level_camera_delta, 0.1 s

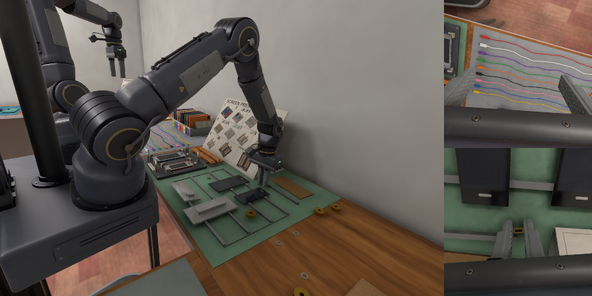R 171 395 700, 0 100 0, -68 0 73, 13. L -495 43 1059, 0 100 0, -70 0 72, 110. Base. Camera 408, 1 35 94, 100 -4 0

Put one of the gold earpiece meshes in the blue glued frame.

R499495500500500500498 L500500500500500500500
